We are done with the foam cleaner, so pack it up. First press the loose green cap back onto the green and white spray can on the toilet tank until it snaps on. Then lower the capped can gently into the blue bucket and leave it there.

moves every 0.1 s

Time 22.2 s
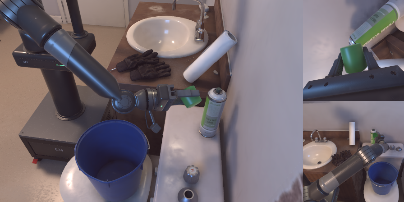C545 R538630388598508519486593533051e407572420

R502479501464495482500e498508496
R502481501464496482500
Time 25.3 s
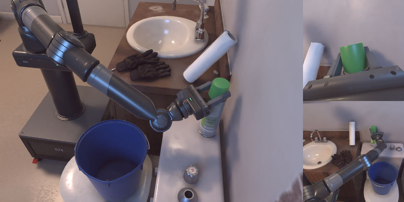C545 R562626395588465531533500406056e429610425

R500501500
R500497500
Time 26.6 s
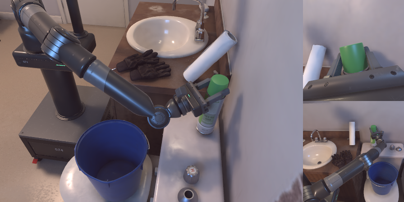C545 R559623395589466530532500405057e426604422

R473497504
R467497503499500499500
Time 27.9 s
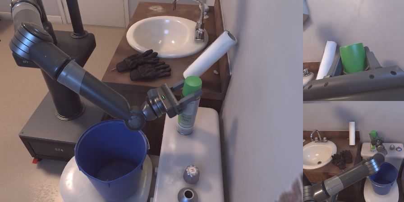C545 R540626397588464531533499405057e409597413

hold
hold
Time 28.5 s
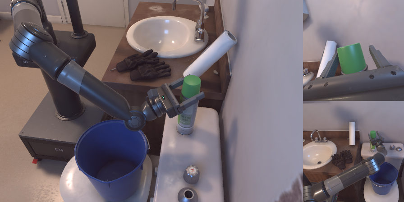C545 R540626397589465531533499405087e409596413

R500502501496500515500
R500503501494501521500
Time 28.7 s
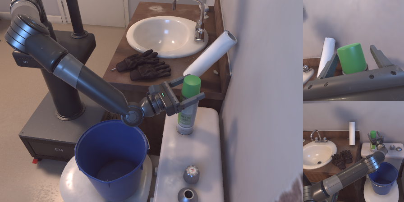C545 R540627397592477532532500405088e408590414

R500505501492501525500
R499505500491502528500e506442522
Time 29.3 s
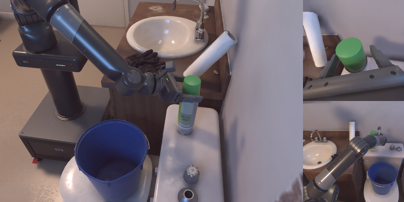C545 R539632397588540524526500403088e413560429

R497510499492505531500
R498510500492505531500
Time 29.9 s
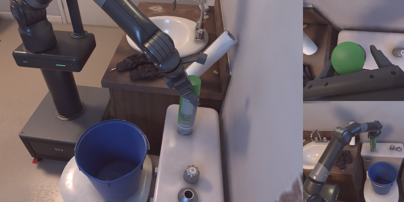C545 R537636396551585510518500402088e436554454

R499508501495502526500
R498506501497501521500
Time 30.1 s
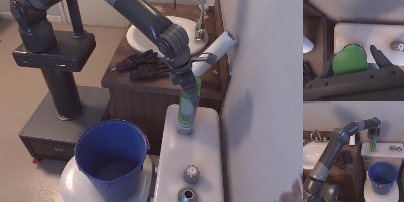C545 R537638396531595504516500401088e443560457

R498505501498500516500
R499503501499500509500
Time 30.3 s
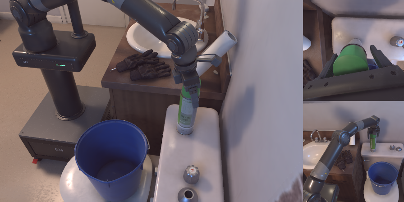C545 R536638396522598503515500401088e447566458

R500502501
hold
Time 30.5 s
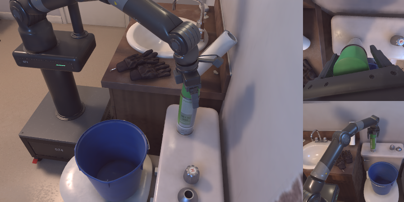C545 R536639396521598503515500401088e448568458

hold
R498500501
R497500501500500500493
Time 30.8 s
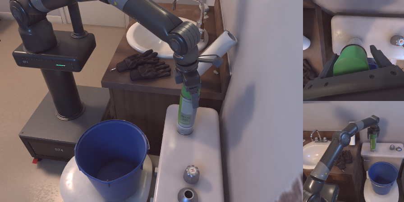C545 R536639396521598503515500401088e448567458

hold
hold
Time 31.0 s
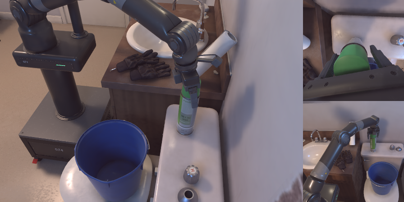C545 R536639396521598503515500401088e448567458

hold
hold
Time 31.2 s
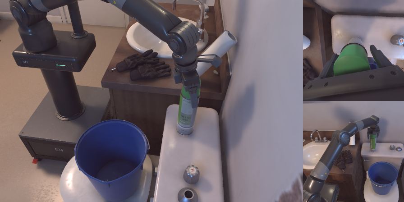C545 R536639396521598503515500401087e448567458

R499500500500500500493
hold
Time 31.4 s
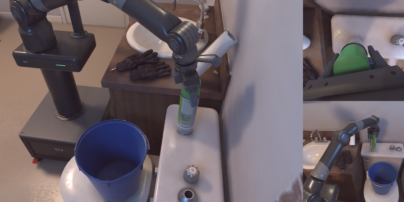C545 R536639396521598503515500401076e448566458

R500500500500500500493
hold
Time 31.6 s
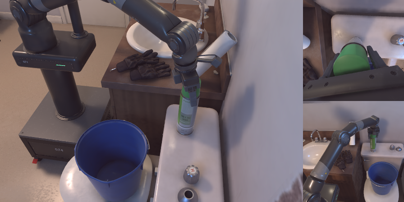C545 R536639396521598503515500401069e448566458

R500500500500500500493
hold
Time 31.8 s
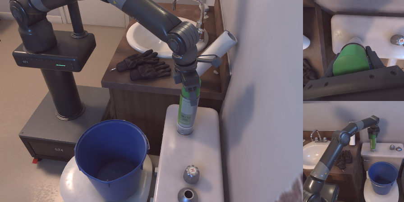C545 R536639396521598503515500401065e448567458

R500499500500500500493
hold
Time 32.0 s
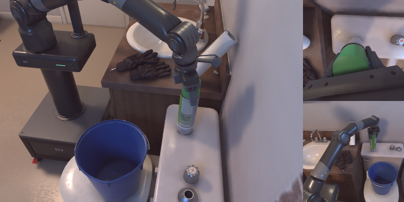C545 R536639396521598503515500401065e448567458

hold
R500498500
R500489500
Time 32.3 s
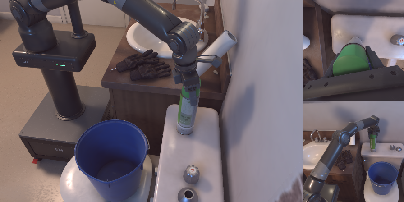C545 R536639396520598503515500401065e448567458

R500478500
R499466499
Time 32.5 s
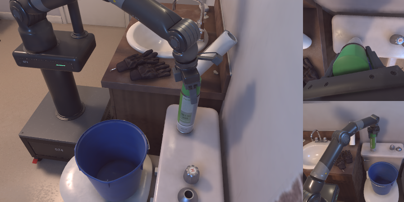C545 R536635396520598503515500401065e447566458

R497459499e497491503
R491454497
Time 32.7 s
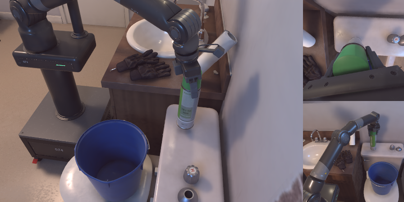C545 R535628396520598503515500401065e446564459

R481456496
R462469490500506500500
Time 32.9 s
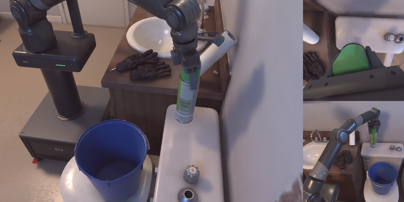C545 R532619395520598503515500401065e444559459

R448482487500511500500
R439495485500515500500
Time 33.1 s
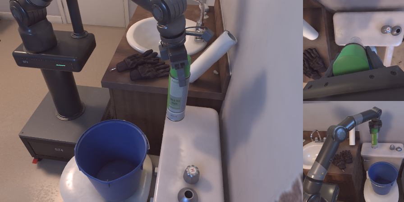C545 R521615393521598502508500400065e438549462

R437502484500515501500
R437507484500515501500e474469510
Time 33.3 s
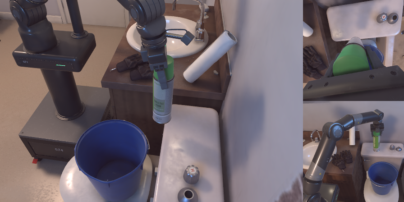C545 R508616389521598499497500400065e431540464

R438510484500514501500e476475508
R438513485500513500500e477479505
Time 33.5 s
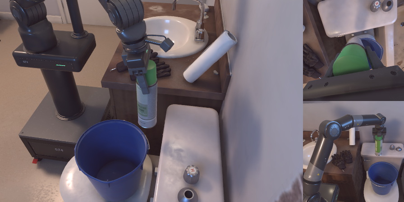C545 R496618386521598497486500401065e426535466

R440515485500511501500
R445518487500509501500
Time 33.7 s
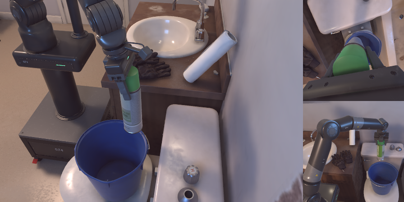C545 R483621383521598495478500402065e422531467

R452520488500508501500
R465520491501506500500
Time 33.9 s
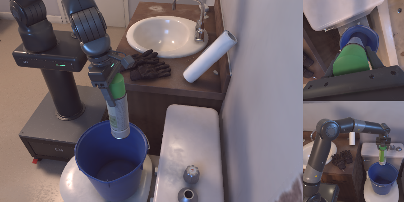C545 R473626380520598494473499404065e418529466

R479519495501504500500
R490512498
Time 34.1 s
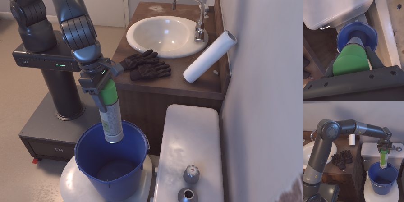C545 R468630379520598494470500405065e417529464

hold
hold
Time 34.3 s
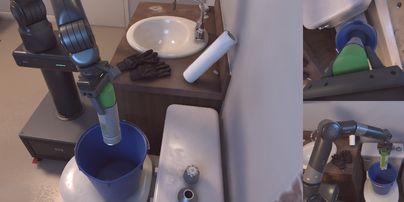C545 R467631379520598494469500405065e417530464

hold
hold
R500510501
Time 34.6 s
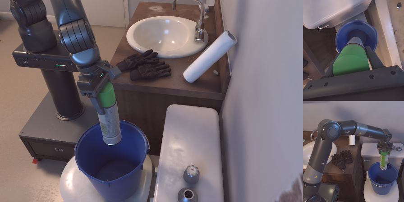C545 R467631379520598494469500405065e417530464

R500523501e508508495
R500537501
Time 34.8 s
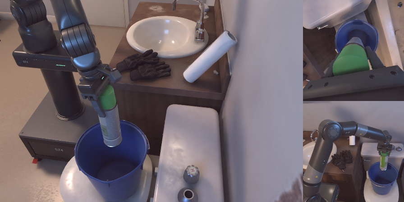C545 R467636379520598494469500405065e418531463

R500542500
R499548500
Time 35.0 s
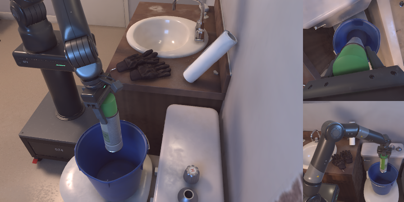C545 R467645379520598494469500405065e421534460

R499550500
R499552500e513524482
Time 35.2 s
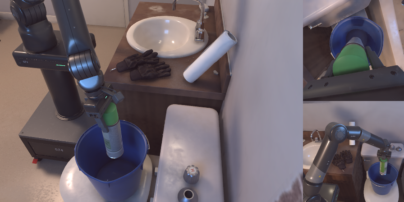C545 R467656379520598494469500405065e423539456

R499552501
R499552501
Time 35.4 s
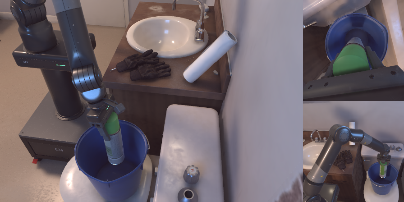C545 R467664379520598494469500405065e425544452

R499552500
R500552500
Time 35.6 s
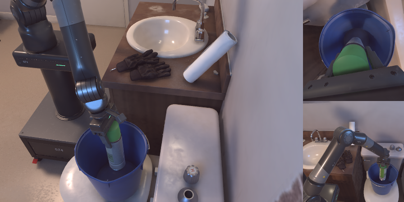C545 R467678379520598494469500405065e427550447

R500551501
R499549501e509533482
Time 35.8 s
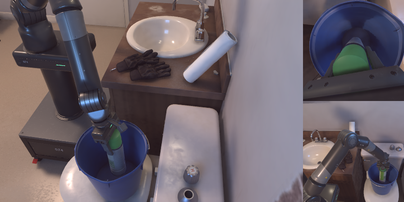C545 R467689379520598494469500405065e428557443

R499546500
R499539500
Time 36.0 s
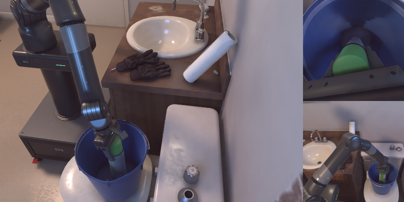C545 R467700379520598494470500405065e430563439

R500530500
R500520501
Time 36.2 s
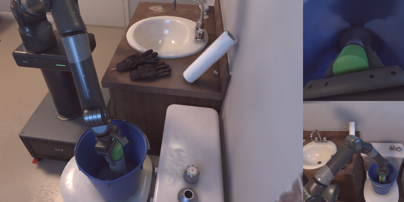C545 R467707379520598494470500405065e430568437

R500514501
R499509500
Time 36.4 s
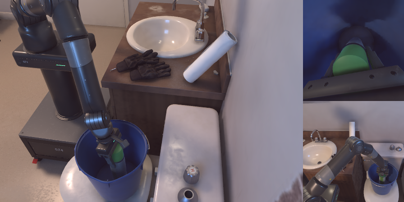C545 R467710379520598494470500405065e431571435

R500507499
R500505500
